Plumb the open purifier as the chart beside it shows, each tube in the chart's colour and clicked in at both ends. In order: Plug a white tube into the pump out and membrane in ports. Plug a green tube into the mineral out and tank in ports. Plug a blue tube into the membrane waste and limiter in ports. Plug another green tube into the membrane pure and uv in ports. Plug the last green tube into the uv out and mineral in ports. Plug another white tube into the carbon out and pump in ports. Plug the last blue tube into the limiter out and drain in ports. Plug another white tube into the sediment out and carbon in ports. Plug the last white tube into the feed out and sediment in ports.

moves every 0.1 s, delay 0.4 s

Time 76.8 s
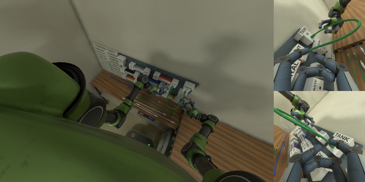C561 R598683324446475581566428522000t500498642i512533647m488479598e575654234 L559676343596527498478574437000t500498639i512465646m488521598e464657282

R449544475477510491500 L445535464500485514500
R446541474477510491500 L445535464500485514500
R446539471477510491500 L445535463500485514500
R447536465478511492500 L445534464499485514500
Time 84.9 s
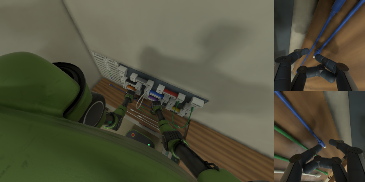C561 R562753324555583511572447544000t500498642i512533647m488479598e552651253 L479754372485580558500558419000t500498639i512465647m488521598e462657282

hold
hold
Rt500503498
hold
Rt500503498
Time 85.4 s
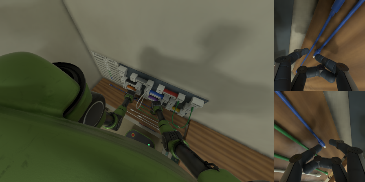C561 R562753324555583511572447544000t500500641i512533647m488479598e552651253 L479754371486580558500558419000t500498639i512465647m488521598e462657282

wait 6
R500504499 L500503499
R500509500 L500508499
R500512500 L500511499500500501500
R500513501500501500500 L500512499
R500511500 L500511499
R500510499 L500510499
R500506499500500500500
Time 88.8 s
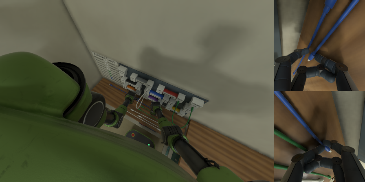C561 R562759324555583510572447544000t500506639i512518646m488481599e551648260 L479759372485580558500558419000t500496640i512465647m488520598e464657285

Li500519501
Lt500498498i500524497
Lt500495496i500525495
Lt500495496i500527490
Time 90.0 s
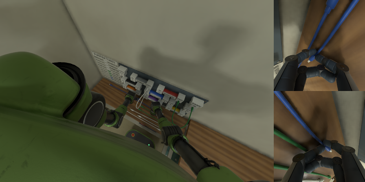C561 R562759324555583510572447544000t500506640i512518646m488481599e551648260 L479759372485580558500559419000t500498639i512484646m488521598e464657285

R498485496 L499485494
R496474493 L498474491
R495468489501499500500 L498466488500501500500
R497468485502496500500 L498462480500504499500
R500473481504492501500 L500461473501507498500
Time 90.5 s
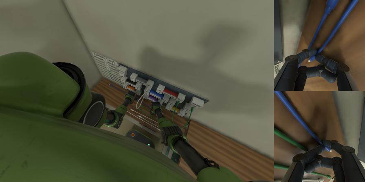C561 R562758324555583510572447544000t500506640i512518646m488481599e551649257 L479758371485580558500558419000t500499639i512486646m488521598e463657283

R504483479506487501500 L503465466501511497500
R509493477508483502500 L507469461501515496500
R512502476510480502500 L512474456501519496500
R514508476511478502500 L515478453501521495500
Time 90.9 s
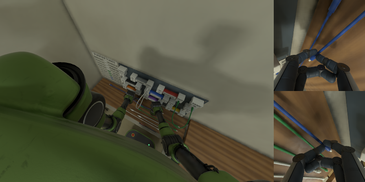C561 R561748320554583513571446546000t500506640i512518646m488481599e552654244 L478747366488581558498558419000t500499639i512486646m488521598e459658273

R515510476511477502500 L518480450502522495500
R515510477512477502500 L519482449502522494500
R515508479512477503500 L521482448502523494500
R514506480512476503500 L523483448501523494500
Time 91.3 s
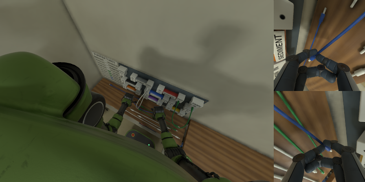C561 R564748314548582531563443554000t500506640i512518646m488481599e555658227 L482739354502580560486559421000t500499639i512486646m488521598e453657258

R514502483511476504500 L526483448501524494500
R513500484511476505500 L529483448501524494500
R512498487510476505500 L532481449500525494500
R511496489510476506500 L536480450500525494500
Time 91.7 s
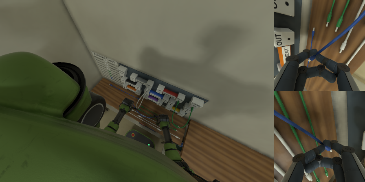C560 R568751308535578551550438560000t500506640i512518646m488481599e555658213 L489733339521579558471562427000t500499639i512487646m488521598e445653245

R509493491510476506500 L540477455500525494500
R508491493511477506500 L545475459499525493500
R506488495511477506500 L550471467499525494500
R505485497511477507500 L554469474498526494500
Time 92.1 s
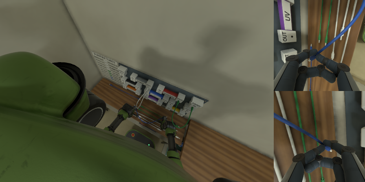C560 R572750305515573566538434565000t500506640i512518646m488481599e552657205 L499727323540576551457564437000t500499639i512487646m488521598e434649240

R503481498512477507500 L558467483498526495500
R501479499512477508500 L560467491498525495500
R499477499512478508500 L561468500497525495500
R498475500512478508500 L561469508497525494500
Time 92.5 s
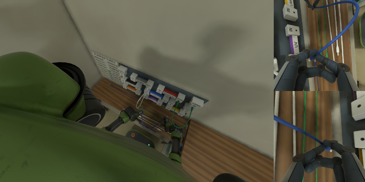C560 R574747303492566575527429565000t500506640i512518646m488481599e549657205 L514719311556574537446567450000t500499639i512487646m488521598e427648246

R498474501512479508500 L558472515497524494500
R499475503511480508500 L554475520497523495500
R501479507510483507500 L547480524497519496500
R504483511507487505500 L539485526497515496500
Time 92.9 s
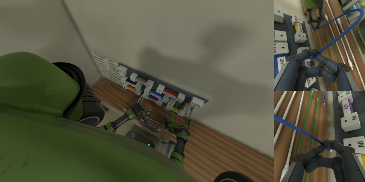C560 R573740303468554578518423561000t500506640i512518646m488481599e548657209 L533709309568571519438569464000t500499639i512487646m488521598e436654256

R506489515505492503500 L529490526498510497500
R508493517503495502500 L520494523
R505496512 L511496515
R503498507
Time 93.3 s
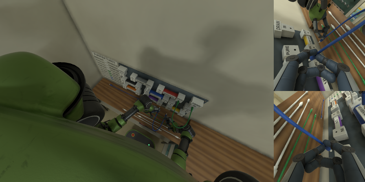C561 R573733304450542575513417555000t500506640i512518646m488481599e551658214 L549702316573568500434571476000t500499639i512487646m488521598e451658266

L501499502
hold
hold
hold
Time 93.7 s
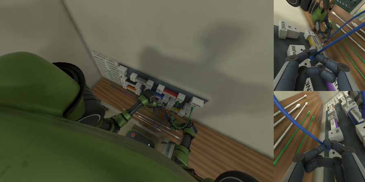C561 R574731308446539574512416553000t500506640i512518646m488481599e555658218 L554701321574567496434572478000t500499639i512487646m488521598e458658271

hold
R499500500
L499500499
hold
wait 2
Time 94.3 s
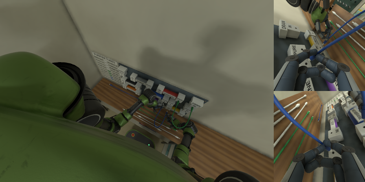C561 R575731309445539574512416553000t500506640i512518646m488481599e555658218 L554701321574567496434572478000t500499639i512487646m488521598e458658272

R500500504499501500500 L502500503500496500500
R501501509498502501500 L505500507500493500500
R503501513 L507500510
R505501513 L507499511500495500500
R506500512 L506499511
R505500510 L505499510
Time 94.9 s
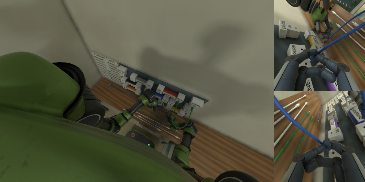C561 R575731310446540574512417554000t500506640i512518646m488481599e556658219 L554701322574567497435572477000t500499639i512487646m488521598e459658272

R503499507 L504499507
hold
hold
hold
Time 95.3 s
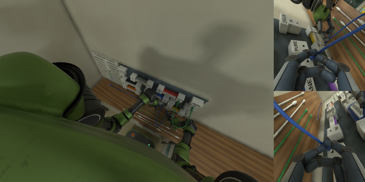C561 R576732314446540574514417555000t500506640i512518646m488481599e558658222 L556701325574567501436572474000t500499639i512487646m488521598e461658274

R501499502 L500499502
R503499505 L502499505
R505499508 L503499509
R507498511 L505499511
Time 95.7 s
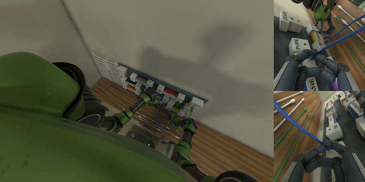C561 R577732315446540574514417555000t500506640i512518646m488481599e559658223 L557701327574567502436572473000t500500639i512487646m488521598e462658275

R509498514 L507499514
R510498517 L508499515
R509500517 L509500516
R511499519 L510499518
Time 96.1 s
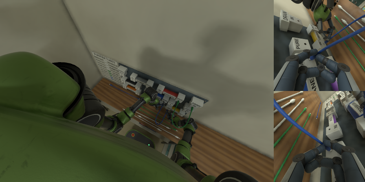C560 R578732316446540574514417555000t500506640i512517646m488481599e561658225 L558701329574567501436572474000t500500639i512488645m488521598e464658277

R511499519
L508501515
hold
hold
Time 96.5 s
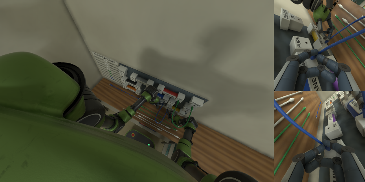C560 R579732320445540573513418555000t500505641i512516646m488481599e564657230 L560701332574567500435572474000t500502639i512489645m488522598e467658281

hold
R505498508 L503501507
R500498501 L500501502
R500497501 L499501501
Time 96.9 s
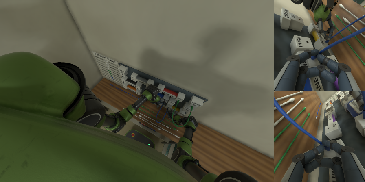C560 R580732321445540573513417555000t500504641i512516646m488481599e565657232 L561701334574567500435572474000t500502640i512490645m488522598e468658283

R500497503 L499501500
R503497506 L499501501
R505497510
R507497513
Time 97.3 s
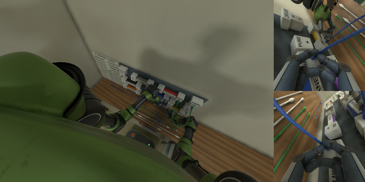C560 R580732320446540574513417555000t500504641i512516646m488481599e563658229 L560700333574567501436572474000t500502640i512490645m488522598e466658280

R508498514
R509498516 L500501502500500500500
R509498518 Li500524486
R510498519 Li500525485
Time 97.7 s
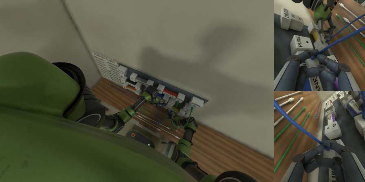C560 R579731318445540573513418555000t500504641i512516646m488481599e562658228 L559701331575567502436572474000t500502640i512489645m488522598e465658278

R510498518
Li500526485
Li500526484
hold
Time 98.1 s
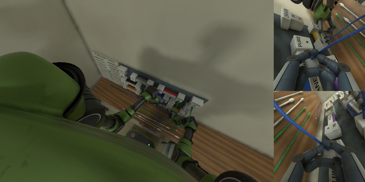C560 R580731320445540573513418555000t500504641i512515645m488481599e564657230 L560701332575566502436572474000t500502640i512489645m488522598e465658279

hold
R502498505 L498501497
R497498495 L496501493
R495498493 L495501493
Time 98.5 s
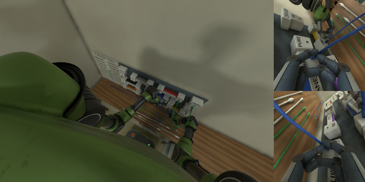C560 R580731320444540573513418555000t500504641i512515645m488481599e564657230 L560701332575566502436573474000t500502640i512489645m488522598e466658279

hold
R497498497 L497500497
R498498499 L499499500
R499498500
hold
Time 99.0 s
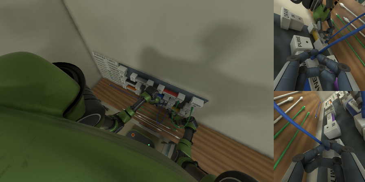C561 R578731317446540574513417555000t500504641i512516646m488481599e560658225 L558701329575566502436572474000t500501640i512489645m488522598e463658275

L499500500
hold
hold
Rt500504497i500494497
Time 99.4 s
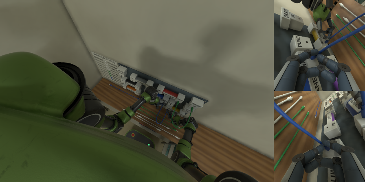C561 R579731318447540574514417555000t500504641i512516646m488481599e561658225 L559701330575567502436572474000t500501640i512489645m488522598e463658276

Rt500488502i500520500
Rt500483502i500518499
Rt500480502i500519499
R499500500t500493501i500513499
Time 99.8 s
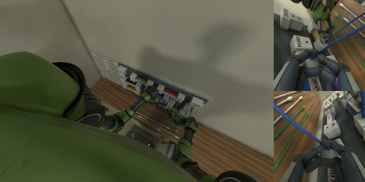C561 R579731318447540574514417555000t500504641i512516646m488481599e561658225 L559701330575567501436572474000t500501640i512489645m488522598e464658276

Rt500506500i500504501
Rt500511499i500500502
Rt500509499i500497502
Rt500505499
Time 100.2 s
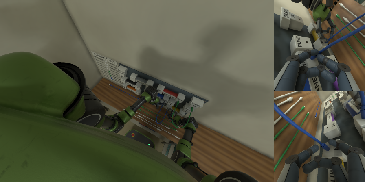C561 R579731318446540574514417555003t500487643i512537645m488478598e561658226 L559701330575567501436572474000t500501640i512489645m488522598e464658277

hold
hold
Rt500501500
hold
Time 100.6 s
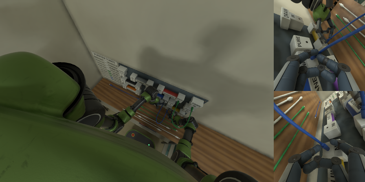C561 R579731318446540574514417555000t500497642i512535647m488478598e561658226 L559701330575567501436572474000t500501640i512489645m488522598e464658277

hold
Lt500510505i500485500
Lt500516507i500484498
Lt500521509i500486497
Lt500512505i500481499
Rt500502500 Lt500492498i500487502
Rt500502499 Lt500483494i500493504
Rt500503499 Lt500483494
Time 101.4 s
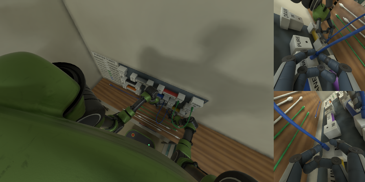C561 R579731318446540574514417555000t500498642i512534647m488479598e561658226 L559701330574567501436572474000t500515646i512477643m488522598e464658277

Rt500502498 Lt500490496
Lt500492496
Lt500490494i500501500
L500499499t500488492
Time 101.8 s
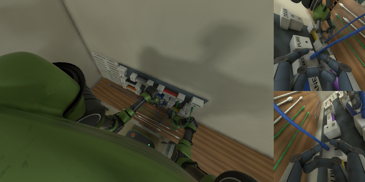C561 R579731318446540574514417555000t500498642i512534647m488479598e561658226 L559701330574567501436572474000t500505643i512466646m488522598e464658277

Rt500500501 Lt500489492
Rt500499502 Lt500492495
Rt500498502 Lt500494497
R499499498t500498502 L500497499t500497500
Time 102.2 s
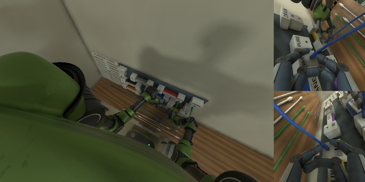C561 R579731318446540574514417555000t500499641i512534647m488479598e561658226 L559701330574567501436572474000t500497639i512467646m488521598e464658277

R501497493 L495493497t500499501
R503494486t500501500 L490490494t500501502
R502493477500501500500t500502498 L483488488500499500500t500501502
R500494470499502499500 L478488482500498501500t500502502
R496498466498505499500 L473493478501495502500t500501500
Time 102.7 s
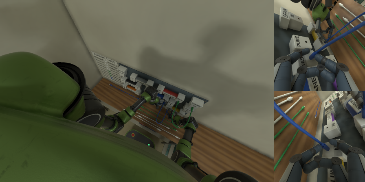C561 R579731317446540574514417555000t500496644i512534647m488479598e561658225 L558701330574567502436572474000t500498640i512467646m488521598e464658276

R494502465496508498500 L471500477501492503500t500499498
R495508469494513497500 L471508482501487504500t500498498
R498513473492517496500 L472514487501482506500
R501517477490521495500 L474520492502479507500
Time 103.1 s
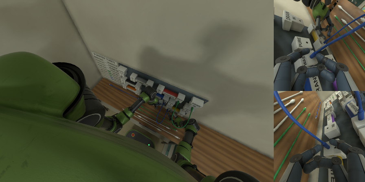C561 R579729311447541575514418555000t500498642i512534647m488479598e556658220 L553698326574567503436572473000t500500642i512467646m488521598e458658272

R503519480489523495500 L476524494502478508500
R504520481489524495500 L477527496502477509500
R504520481489524495500 L478529496501477509500
R504519481489524494500 L478531496501476509500
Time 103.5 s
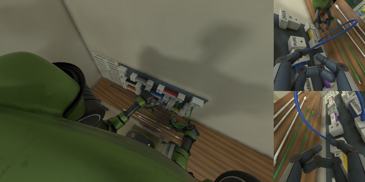C560 R579732302459547578519421558000t500498642i512534647m488479598e548658212 L545700322570571514437569465000t500500641i512467646m488521598e450657265

R505519480489524494500 L478532496501476508500
R505518480489524494500 L478532496501477508500
R505518480489524495500 L478532497501477508500
R505516480489524495500 L478532498501477508500
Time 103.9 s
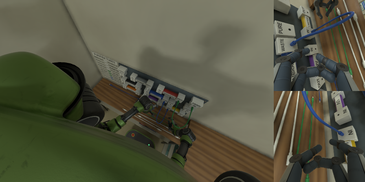C560 R581739296485560579532428561000t500498642i512534647m488479598e543656205 L537710321555577532442563449000t500500641i512467646m488521598e445657263

R505516479489524495500 L478533498501476508500
R506514480489524494500 L478533499500476508500
R506512480488524494500 L477533499500476507500
R506510481488524494500 L477533500500477507500
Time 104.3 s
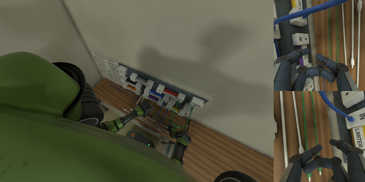C560 R583746289509569571543433560000t500498642i512534647m488479598e541655199 L530720320539580545451559436000t500500641i512467646m488521598e443656263

R505508482488524494500 L476533501500477507500
R505506483489524494500 L476533502500477507500
R504503484489523494500 L475533503500477506500
R504501486489523495500 L475532504500477506500
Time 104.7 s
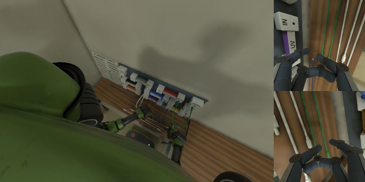C560 R585750284527576559553437556000t500498642i512534647m488479598e542654195 L524729321522582552463557426000t500500641i512467646m488521598e444657264

R504499488488523495500 L476531505500478505500
R506499494489521495500 L481527508500480505500
R508499500491518496500 L487523512500484504500
R510501508494513497500 L494518516499488503500
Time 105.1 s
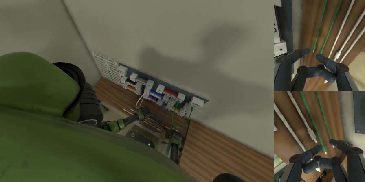C560 R587751278545580541562439549000t500498642i512534647m488479598e546654194 L516740321502583556478555419000t500500641i512467646m488521598e447657266

R510503511496508498500 L499515517499492502500
R508506512 L502513515
R506507510499502499500 L504511511
R503506506
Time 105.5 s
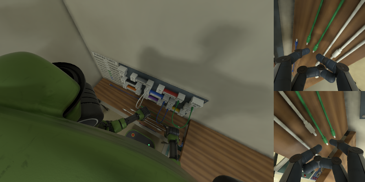C560 R590751276556581521570441542000t500498642i512534647m488479598e550656200 L510749324486583554493554416000t500500641i512467646m488521598e452658268

hold
L500501500
hold
hold
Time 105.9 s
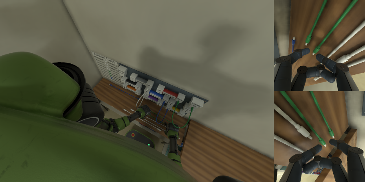C561 R592753279558580515571441539000t500498642i512534647m488479598e551657205 L510753329482583553496553415000t500500641i512467646m488521598e457658271

hold
Rt500506497
hold
hold
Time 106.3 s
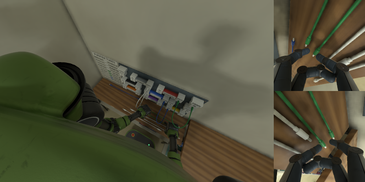C560 R593754280558580515571441539000t500498642i512534647m488479598e551657206 L510753329482583553496553415000t500500641i512467646m488521598e458658271

hold
hold
hold
hold
hold
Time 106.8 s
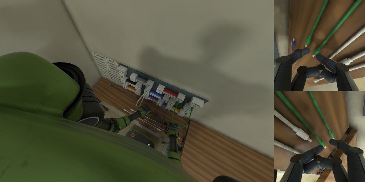C561 R593754280558580515571441539000t500503640i512534647m488479598e551657206 L510753329482583553496553415000t500500641i512467646m488521598e458658271

hold
R501504499 L500504500501500500500
R501509500 L501508501
R502513500 L502512502501499499500
R501513500 L501513501
R501512500 L500512501
R500510499 L500510500500500500500
R499507499500499501500 L500506499
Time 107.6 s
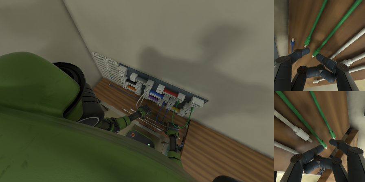C560 R593756280558580515571441539000t500503640i512534647m488479598e552657207 L511755330482583553497554416000t500500641i512467646m488521598e459658272

L500503499
Rt500501499
Lt500501501
Lt500503501
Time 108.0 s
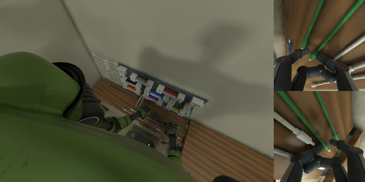C560 R593759280557580515571442540000t500504639i512534647m488479598e552658209 L511759330482583553497554416000t500498640i512467646m488521598e461658273

Lt500504502
Rt500502498i500492500 Lt500505503
R500501499i500480500 Lt500506503
Rt500502499i500475496 Lt500506504
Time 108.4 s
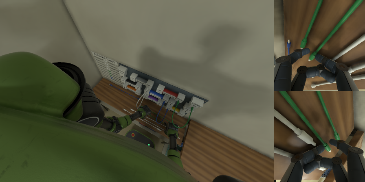C560 R593760280557581516571442540000t500504638i512534647m488480598e552658210 L511759330482583553497553416000t500498640i512467646m488521598e461658274

Ri500475494 Lt500507504
Rt500502499i500474490 Lt500508505
Rt500504498i500472487
R500502499500501499500t500506497i500471486
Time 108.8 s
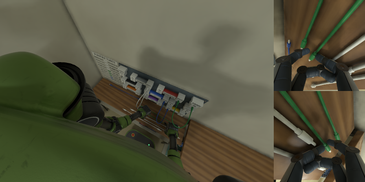C560 R593760280556581516571443540000t500505637i512521647m488480598e552658210 L511759330482583553497554416000t500498640i512467646m488521598e461658274

Rt500509495
Rt500511494i500472486 Lt500508504
Rt500513492
Lt500508503
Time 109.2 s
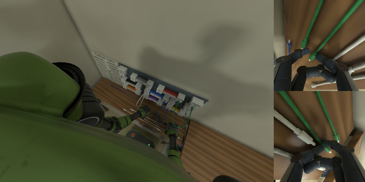C560 R593759280557581516571442540000t500504638i512517646m488479598e552658210 L511759330482583553497554416000t500499641i512467646m488521598e461658274

hold
hold
Lt500503501i500519500
Lt500499500i500525496
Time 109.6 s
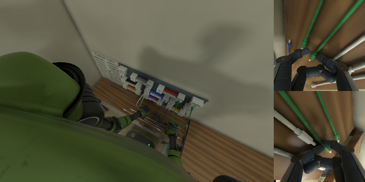C560 R593759280557581516571442540000t500504638i512517646m488479598e552658210 L511759330482583553497554416000t500499640i512467646m488521598e461658274

Lt500493496i500525494
Lt500491494i500526491
Lt500488493i500527488
Lt500487492i500527487
Lt500485491
